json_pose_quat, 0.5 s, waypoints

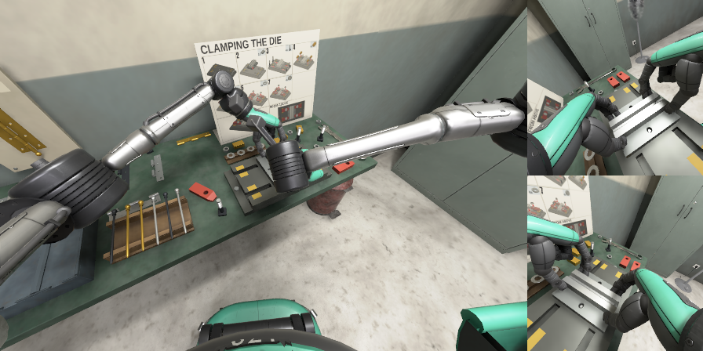R 447 -111 68, 33 15 -93, 53 -84 5, 35, tips 16 20 125, 22 72 126, 6 69 125, -10 43 56, -22 42 51. L 543 -72 68, -27 -12 -95, -24 97 -6, 35, tips 15 -20 125, 24 -72 126, 6 -69 126, -10 -43 55, -22 -42 51. Base. Camera 143 -8 427, 64 -7 -76, -9 -100 1
{"right": {"position": [0.447, -0.111, 0.068], "rotation": [0.026, -0.943, -0.277, -0.184], "gripper": 0.035, "thumb": [0.016, 0.020, 0.125], "index": [0.022, 0.072, 0.126], "middle": [0.006, 0.069, 0.125], "ring": [-0.010, 0.043, 0.056], "little": [-0.022, 0.042, 0.051]}, "left": {"position": [0.543, -0.072, 0.068], "rotation": [0.143, 0.113, -0.982, 0.047], "gripper": 0.035, "thumb": [0.015, -0.020, 0.125], "index": [0.024, -0.072, 0.126], "middle": [0.006, -0.069, 0.126], "ring": [-0.010, -0.043, 0.055], "little": [-0.022, -0.042, 0.051]}, "base": [0.000, 0.000, 0.000]}

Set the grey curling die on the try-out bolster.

{"right": {"position": [0.446, -0.111, 0.066], "rotation": [0.027, -0.942, -0.280, -0.183], "gripper": 0.055, "thumb": [0.016, 0.011, 0.124], "index": [0.023, 0.083, 0.125], "middle": [0.006, 0.084, 0.125], "ring": [-0.010, 0.042, 0.060], "little": [-0.022, 0.041, 0.054]}, "left": {"position": [0.541, -0.072, 0.066], "rotation": [0.144, 0.111, -0.982, 0.045], "gripper": 0.057, "thumb": [0.015, -0.008, 0.124], "index": [0.024, -0.083, 0.125], "middle": [0.006, -0.084, 0.125], "ring": [-0.010, -0.042, 0.058], "little": [-0.022, -0.041, 0.054]}}
